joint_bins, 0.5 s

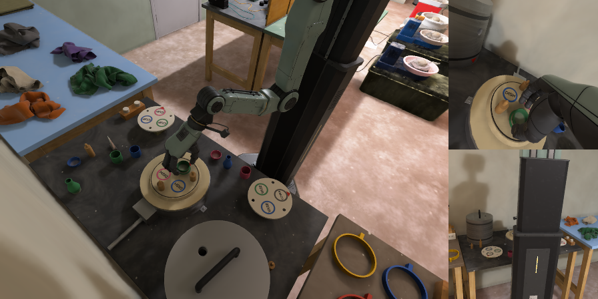R joints 4 -9 122 3 -76 -5, 504 4 123, 0 0 -100, 100 3 0, 49, tips 20 22 149, 31 90 150, 8 90 150, -13 48 80. Torso joints 668. Base. Camera 702 452 816, -41 -48 -78, -82 57 8

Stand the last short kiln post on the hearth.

105 135 168 134 80 122 93 128 130 128 128 125 128 128 125 128 128 129 128 128 128 128 128
